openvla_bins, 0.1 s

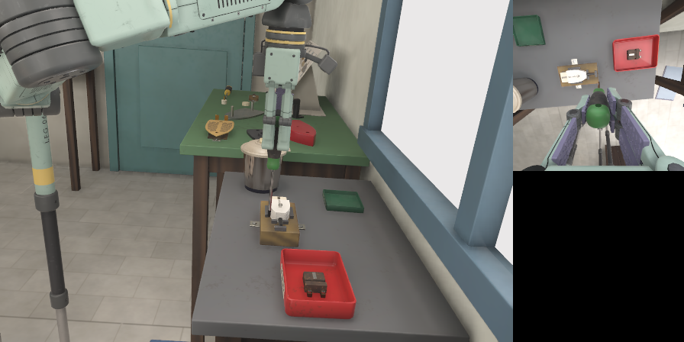R 35 -60 752, -7 93 35, -11 34 -93, 28. Base. Camera 1123, 6 -94 -35

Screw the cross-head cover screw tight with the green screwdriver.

129 126 129 131 88 113 39 128 128 128
